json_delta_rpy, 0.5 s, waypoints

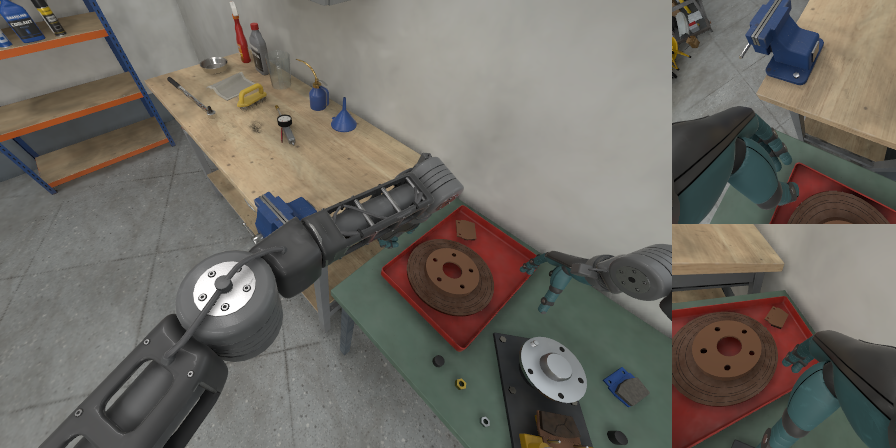R 534 -434 192, -19 18 -97, 96 -15 -21, 96, tips 15 -9 124, 24 103 125, 6 103 126, -10 40 66. L 635 -126 240, 24 -44 -86, 4 -89 46, 23, tips 15 -28 124, 20 -66 126, 3 -66 126, -12 -66 122. Base. Camera 234 5 780, 61 4 -79, 7 -100 0

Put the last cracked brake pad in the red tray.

{"right": {"position": {"x": -91.6, "y": -14.9, "z": -23.2}, "rotation": {"roll": -2.8, "pitch": -3.5, "yaw": 34.2}, "index": {"index_x": 0.0, "index_y": -0.2, "index_z": 0.1}, "middle": {"middle_x": 0.0, "middle_y": -0.2, "middle_z": 0.0}, "ring": {"ring_x": 0.0, "ring_y": 0.0, "ring_z": -0.1}}, "left": {"position": {"x": 0.0, "y": -0.1, "z": 0.0}, "grip": 0.23, "thumb": {"thumb_x": 0.2, "thumb_y": -0.8, "thumb_z": 0.1}, "index": {"index_x": 0.0, "index_y": -0.4, "index_z": 0.0}, "middle": {"middle_x": 0.0, "middle_y": -0.4, "middle_z": 0.0}, "ring": {"ring_x": 0.0, "ring_y": 0.2, "ring_z": -0.1}}}
